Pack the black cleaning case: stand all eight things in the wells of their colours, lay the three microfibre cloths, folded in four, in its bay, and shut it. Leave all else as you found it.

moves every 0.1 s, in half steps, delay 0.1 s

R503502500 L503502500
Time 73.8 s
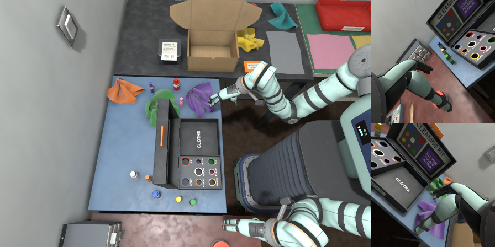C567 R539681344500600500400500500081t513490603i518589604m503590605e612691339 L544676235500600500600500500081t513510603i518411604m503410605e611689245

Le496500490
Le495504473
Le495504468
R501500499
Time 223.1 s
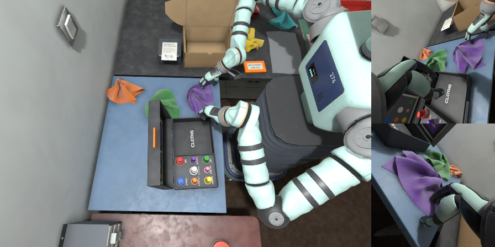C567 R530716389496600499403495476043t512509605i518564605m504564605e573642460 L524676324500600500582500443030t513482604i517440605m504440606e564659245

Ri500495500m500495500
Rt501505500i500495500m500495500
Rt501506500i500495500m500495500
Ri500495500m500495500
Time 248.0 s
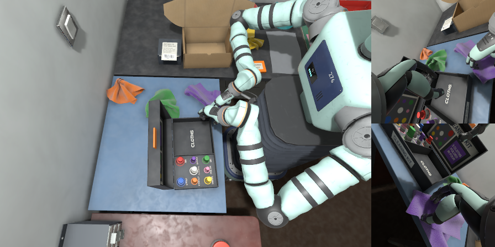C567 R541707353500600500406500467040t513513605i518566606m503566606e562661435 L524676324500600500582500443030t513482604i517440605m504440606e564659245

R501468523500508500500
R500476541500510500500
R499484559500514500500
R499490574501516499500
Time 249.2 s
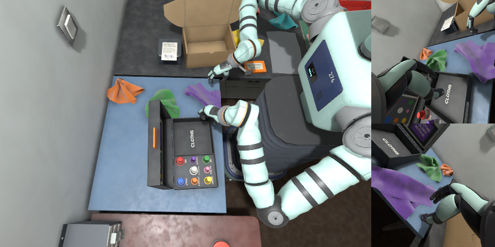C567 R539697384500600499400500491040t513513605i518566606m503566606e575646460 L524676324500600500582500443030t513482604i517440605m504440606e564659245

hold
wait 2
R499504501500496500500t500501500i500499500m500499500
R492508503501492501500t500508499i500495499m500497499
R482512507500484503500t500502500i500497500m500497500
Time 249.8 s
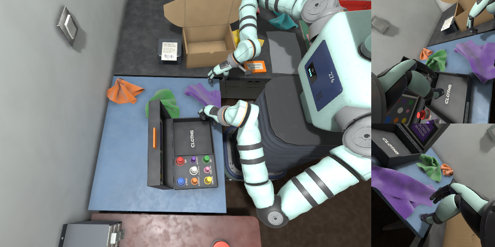C567 R538698384500600500401500490040t513513605i518565606m503566606e575646460 L524676324500600500582500443030t513482604i517440605m504440606e564659245

R475518509499478501500t500506499i500496499m500497499
R468524511499472501500t501514497i500490498m500494499
R463526512499468504500t500503500i500498500m500499500
R461524512499468504500t500497501i500502501
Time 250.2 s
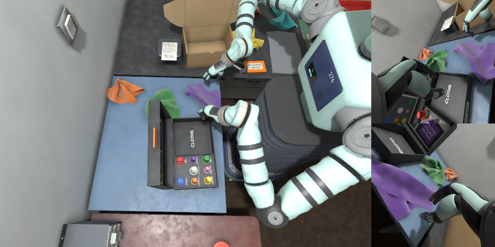C567 R532702386499600500403499474028t513520604i518560604m503562605e577643462 L524676324500600500582500443030t513482604i517440605m504440606e564659245

R462524514499468504500
R466522512497470503500
R471520511497474503500
R479514508499482504500
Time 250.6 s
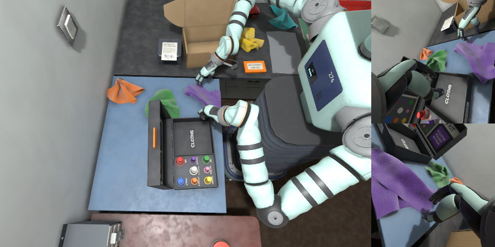C567 R525706388497600498411497454030t513519605i518561605m503562605e577640464 L524676324500600500582500443030t513482604i517440605m504440606e564659245

R489508503500490503500
hold
R500502500
R501502499500500500500
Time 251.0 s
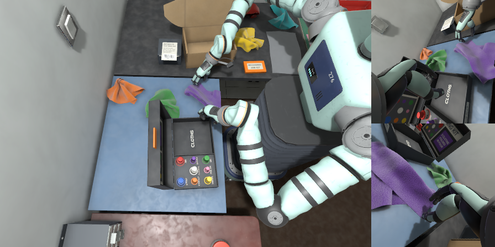C567 R520709390495600497418495443031t513518605i518561605m503562605e576639463 L524676325500600500582500443030t513482604i517440605m504440606e564659245

hold
R503500500
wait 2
R501504499
R501508499
R503512500
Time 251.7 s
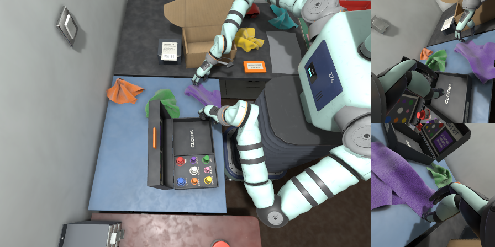C567 R520709390495600497418495443031t513518605i518561605m503562605e576639463 L524676324500600500582500443030t513482604i517440605m504440606e564659245

R503516500
R501522499
R501524499
R503520500
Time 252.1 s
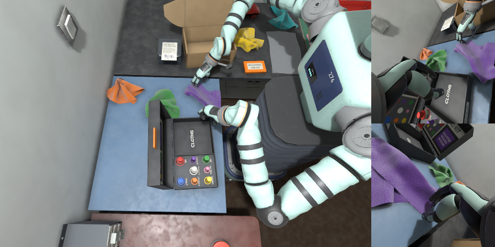C567 R520712390496600497418495443031t513518605i518561605m503562605e576641463 L524676324500600500582500443030t513482604i517440605m504440606e564659245

R503514500
R501510499
R501508499
hold
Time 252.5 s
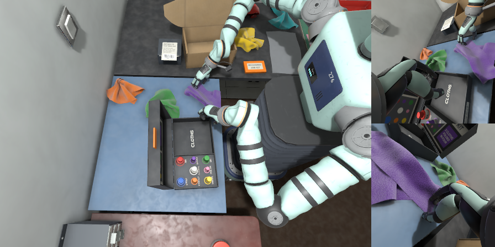C567 R520716390495600497418495443031t513518605i518561605m503562605e577644462 L524676324500600500582500443030t513482604i517440605m504440606e564659245

R503506500
Rt500499500
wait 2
Rt500505500i500494500m500495500
hold
Ri500494500m500495500
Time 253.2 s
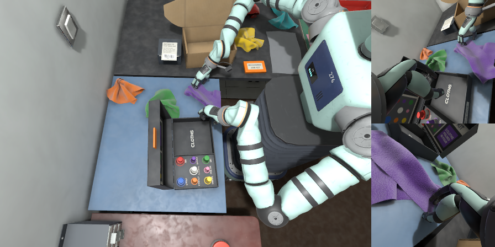C567 R520716390496600497418495443029t513518605i518560606m503560605e577644462 L524676324500600500582500443030t513482604i517440605m504440606e564659245

R501506499t500506500i500494500m500495500
Rt500506500i500494500m500495500
Rt500506500i500494500m500495500
Rt500508499i500494500m500495500
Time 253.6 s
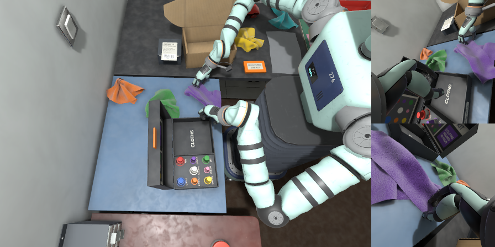C567 R520716390496600497418495443021t513520605i518552606m503554605e576644462 L524676324500600500582500443030t513482604i517440605m504440606e564659245

Rt500509499i500494500m500495500
Rt500509499i500493500m500495500
Rt500507499i500493499m500495500
Rt500507500i500492499m500495500
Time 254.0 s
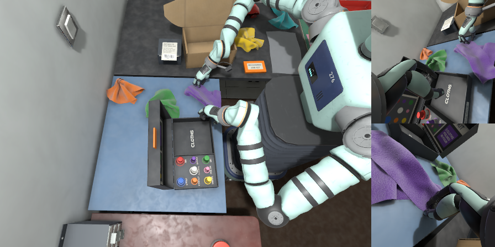C567 R520716390496600497418495443010t512525605i518547606m503549605e576644462 L524676324500600500582500443030t513482604i517440605m504440606e564659245

Rt500507500i500493498m500495500
Rt500507500m500495500
Rt500509499m500494500
Rt500509499m500495500
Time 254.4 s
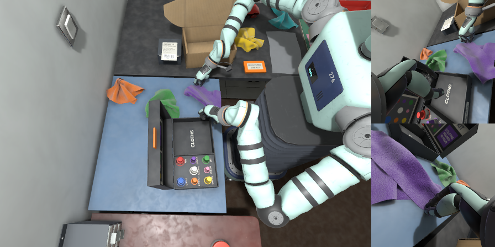C567 R520716390496600497418495443000t512530606i518539604m503542606e577644462 L524676324500600500582500443030t513482604i517440605m504440606e564659245

Rt501509499
Rt501509498m500499499
Rt502515495i499492497m501496498
Rt503524489i497486493m501493496
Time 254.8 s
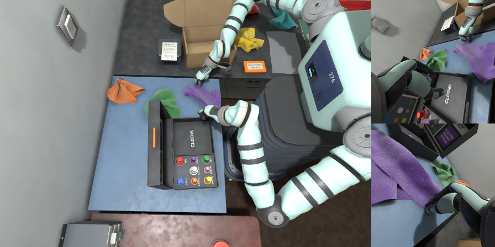C567 R520716390496600497418495443000t512534606i518540605m503539606e577644462 L524676324500600500582500443030t513482604i517440605m504440606e564659245

Rt504530484i496481489m501490494
Rt504527485i495482490
Rt504525487
hold
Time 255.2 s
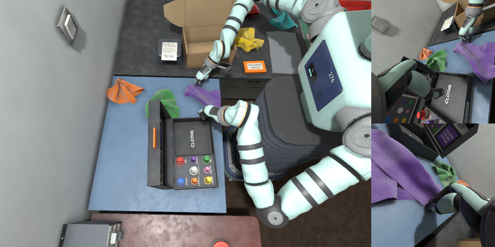C567 R520716390495600497418495443000t512540603i518537604m504538605e577644462 L524676324500600500582500443030t513482604i517440605m504440606e564659245

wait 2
R503500500t504519490i497488494m501495497
R503498500t502501498i500502500m500510501
R501492499t501479501i500521502m499521501e492484500
R501488499t501472501i500526502m499525501e493480502
R501486499t501473502i501525501m500523502e496484502
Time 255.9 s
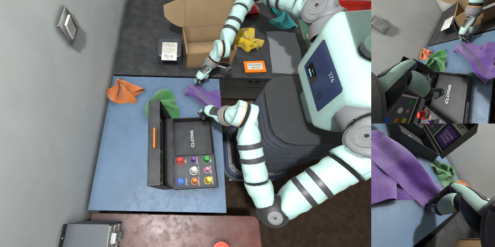C567 R520715390495600497418495443000t512538603i519542605m505543604e576643462 L524676325500600500582500443030t513482604i517440605m504440606e564659245

R503486500t500484500i499516499m500514500e497486503
R503490500e497488503
R501494499e499494501
R501498499e499498499
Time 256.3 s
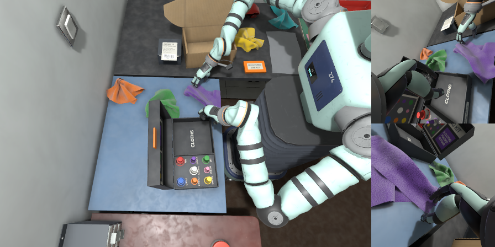C567 R520712390495600497418495443042t513512605i518566606m504567606e576640463 L524676324500600500582500443030t513482604i517440605m504440606e564659245

Re499498499
hold
hold
hold
R501500499
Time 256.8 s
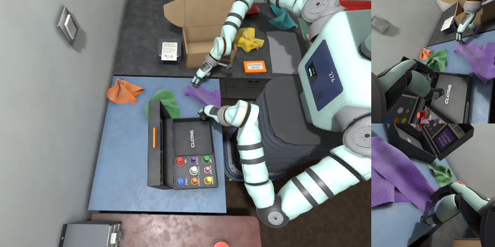C567 R520712390495600497418495443044t513511604i518567606m504568606e576640463 L524676324500600500582500443030t513482604i517440605m504440606e564659245

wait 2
R501504499
R500506497
R496508496501500499500
R494512494
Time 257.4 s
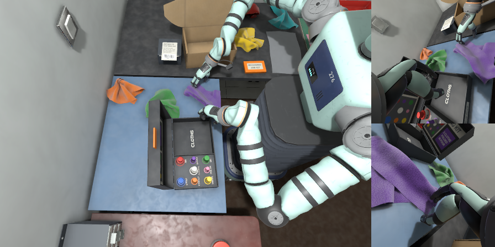C567 R520712390495600497418495443044t513511604i518567606m504568606e576640462 L524676324500600500582500443030t513482604i517440605m504440606e564659245

R494514494501500499500
R496516496
R497514497
R500510500
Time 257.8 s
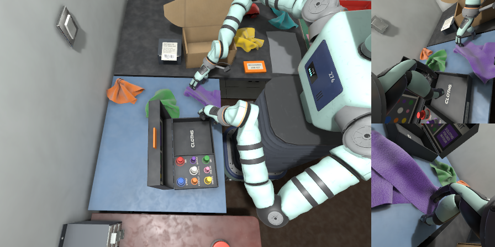C567 R518715389497600498418496443044t513511604i518567606m504568606e574642461 L524676324500600500582500443030t513482604i517440605m504440606e564659245

R503508500
R503510500
Rm499500500
R501510501
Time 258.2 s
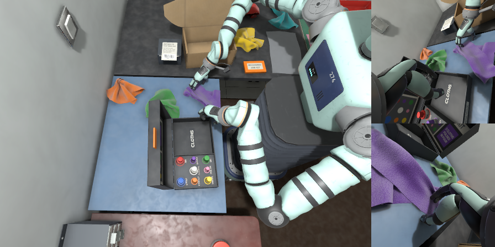C567 R518716389496600498418495443044t513511604i518567605m504568605e574643460 L524676324500600500582500443030t513482604i517440605m504440606e564659245

hold
hold
Ri500501500
hold
hold
Rt500505500i500495500m500495500
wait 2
R503510500t500505500i500495500m500495500
Ri500495500
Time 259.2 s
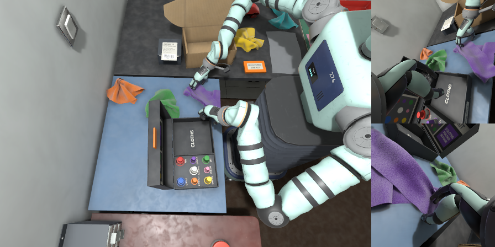C567 R518716388496600498418495443038t513514604i518565605m503564605e574643460 L524676324500600500582500443030t513482604i517440605m504440606e564659245

Rt500504500i500495500m500496500
Rt500504500i500495500m500496500
Rt500504500i500495500m500496500
Rt500504500i500495500m500496500
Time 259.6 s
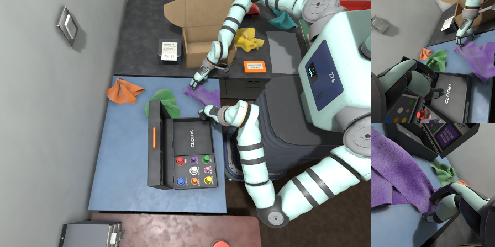C567 R518716388496600497418495443031t513518604i518562605m503561605e574643460 L524676324500600500582500443030t513482604i517440605m504440606e564659245

Rt500504500i500495500m500496500
Rt500504500i500494500m500496500
Rt500504500i500494500m500496500
Rt500504500i500499500m500495500
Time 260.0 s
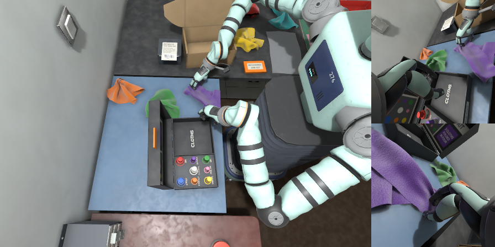C567 R518716388496600497418495443024t513522605i517560606m504557605e574643460 L524676324500600500582500443030t513482604i517440605m504440606e564659245

Rt500504500m500495500
Rt500505500m500495500
Rt500505500m500495500
Rt500505500m500501500
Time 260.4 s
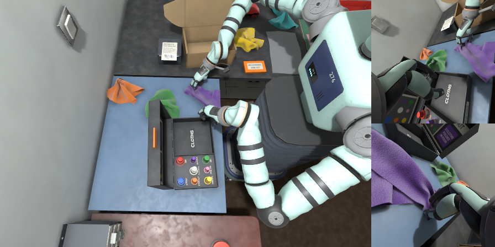C567 R518716388496600497418495443018t513526605i517559605m504554605e574643460 L524676324500600500582500443030t513482604i517440605m504440606e564659245

Rt500505500m500501500
Rt500505500
Rt500505500
Rt500506500
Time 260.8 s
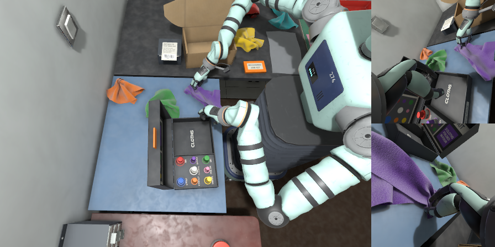C567 R518716388496600498418495443013t513531605i517559605m504554605e574643460 L524676324500600500582500443030t513482604i517440605m504440606e564659245

Rt500506500
Rt500506499
Rt500508498i500497499m500499500
Rt501515494i500490498m500495499
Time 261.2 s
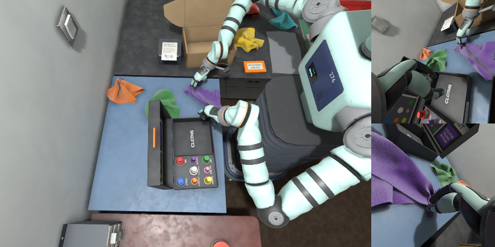C567 R518716388496600498418495443006t513537605i517559605m504554605e574643460 L524676324500600500582500443030t513482604i517440605m504440606e564659245

Rt503522488i500484495m500492497
Rt503524486i500482494m500491496
hold
Rt504521488m501491497
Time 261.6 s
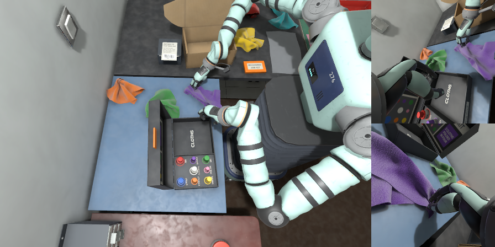C567 R518716389496600498418495443000t512542603i518556605m503553605e574643460 L524676324500600500582500443030t513482604i517440605m504440606e564659245

Ri499485495
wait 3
R504508501
R506504500
R504498498
R503492500
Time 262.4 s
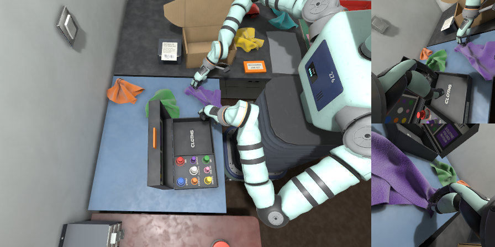C567 R518716389496600498418496444000t513542603i518554604m504554605e574643460 L524676324500600500582500443030t513482604i517440605m504440606e564659245

R503484500
R504478501501502499500
R509476503501508499500
R514476505501514499500
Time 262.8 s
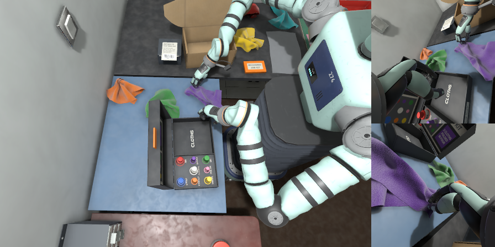C567 R519711389497600499417497445000t513542603i518553604m504554605e574640461 L524676324500600500582500443030t513482604i517440605m504440606e564659245

R519476509500520497500
R520478511500522497500
R520480511501522499500
R520478511501522499500
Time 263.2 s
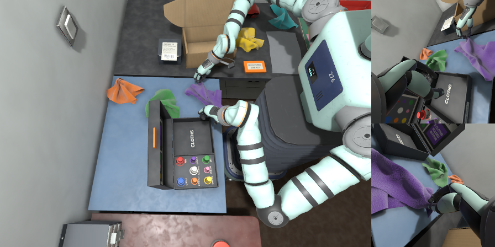C567 R522707391499600499410498456000t513542603i518553604m504554605e577638463 L524676324500600500582500443030t513482604i517440605m504440606e564659245

R519480509501520499500
R514486508501518499500
R511492505501512499500
R506494503501506499500
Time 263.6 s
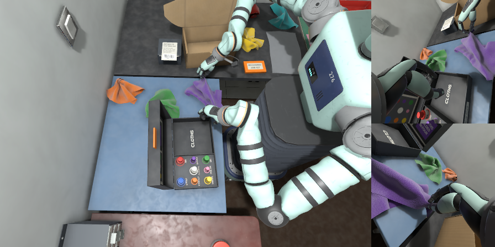C567 R526702394500600500404500472000t513542603i518553604m504554605e579637465 L524676324500600500582500443030t513482604i517440605m504440606e564659245

R503498500
hold
hold
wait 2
R501494499500502500500
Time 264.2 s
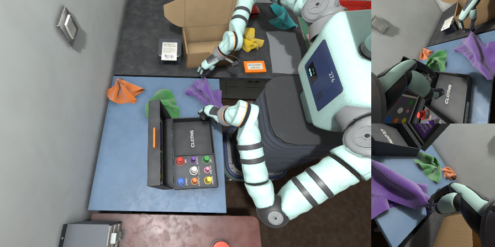C567 R526701394500600500404500473000t513542603i518553604m504554605e579637465 L524676324500600500582500443030t513482604i517440605m504440606e564659245

R498486496500504500500
R497474492500506500500
R493464487500510500500
R490454485500512500500
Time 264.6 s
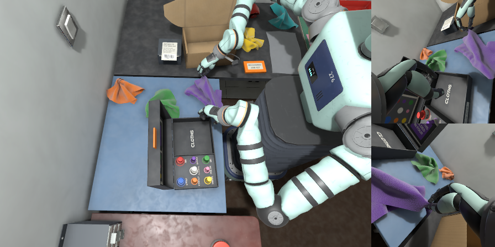C567 R525698393500600500403500476000t513542603i518553604m504554605e578635465 L524676325500600500582500443030t513482604i517440605m504440606e564659245

R488446483500512500500
R488442483500512500500
R490444485500514500500
R488444483501514501500
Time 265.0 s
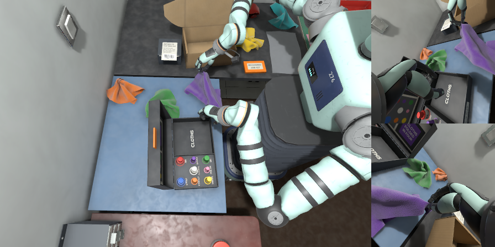C567 R522684390500600500401500487000t513542603i518553604m504554605e573631462 L524676324500600500582500443030t513482604i517440605m504440606e564659245

R488444483501514501500e468464481
R488444483500514500500
R488444480500514500500
R488444478500518500500
